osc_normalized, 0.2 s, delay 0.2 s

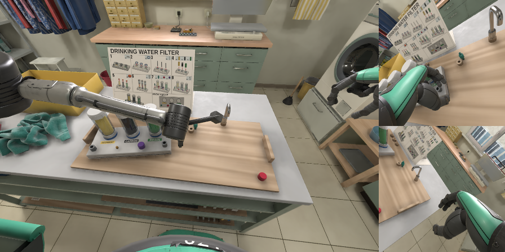R 458 -376 1130, 2 1 -100, 86 50 2, 44, tips 15 17 124, 24 76 125, 7 76 126, -10 40 66, -21 39 60. L 408 89 975, -1 0 -100, -93 -37 0, 29, tips 15 -25 125, 24 -69 126, 6 -69 125, -10 -41 66, -22 -39 59. Base. Head 7 45. Camera 100 10 1390, 67 9 -74, 12 -99 -1

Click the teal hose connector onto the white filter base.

[0.000, 0.000, 0.000, 0.000, 0.000, 0.000, 0.07, 0.000, 0.000, 0.000, 0.000, 0.000, 0.000, 0.000, 0.000, 0.000, 0.000, 0.000, 0.000, 0.000, 0.000, 0.000, 0.264, -0.083, -0.036, -0.006, -0.007, 0.077, 0.37, 0.000, 0.000, 0.000, 0.000, 0.000, 0.000, 0.000, 0.000, 0.000, 0.000, 0.000, 0.000, 0.000, 0.000, 0.000, 0.000, 0.000, 0.000, 0.000, 0.000]
